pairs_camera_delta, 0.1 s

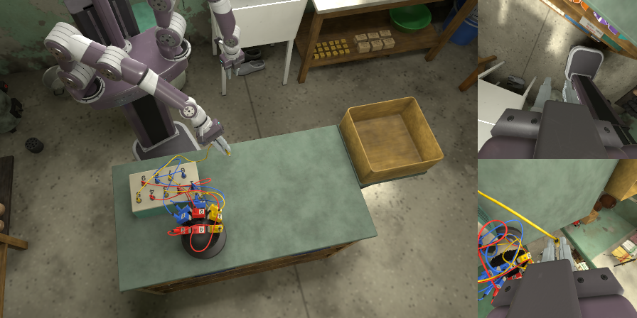R -51 -36 1293, 57 64 51, 81 -53 -23, 11. L -30 -376 1478, -1 41 91, -85 47 -22, 26. Base. Camera 1446, 1 -41 -91

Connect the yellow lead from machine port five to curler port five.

R: position x=+0 y=+16 z=-18 rotation rx=+4.9 ry=+10.2 rz=+11.9 grip=-11 | L: position x=+0 y=+0 z=+0
